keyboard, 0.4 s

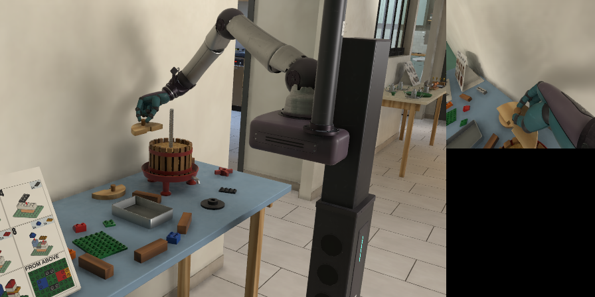R -269 363 1639, -14 74 -66, -99 -6 15, 5, tips 17 33 124, 16 60 125, 7 45 63, -11 43 56, -22 42 51. Base. Camera 620, 1 27 96, 100 -5 0

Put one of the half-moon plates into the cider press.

> d41 f21 w19 x5
